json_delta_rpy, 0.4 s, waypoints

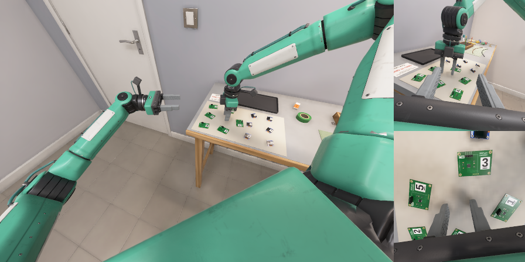R 531 -374 19, 0 0 -100, -91 42 0, 36. L 588 -142 131, -37 -93 0, -93 37 -1, 62. Camera 128 -33 462, 61 -27 -74, -40 -92 0

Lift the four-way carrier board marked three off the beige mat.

{"right": {"position": {"x": -30.0, "y": -22.4, "z": 31.9}, "rotation": {"roll": -0.1, "pitch": -0.4, "yaw": -3.8}, "grip": 0.63}, "left": {"position": {"x": -0.2, "y": 0.2, "z": 0.2}}}
